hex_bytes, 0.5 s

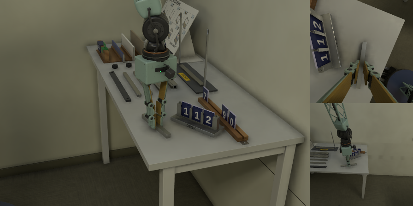R 5 657 1212, 0 100 0, -86 0 -51, 15. Camera 1485, 0 44 90, 100 0 0

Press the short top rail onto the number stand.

8027FD5DB800800800FFF
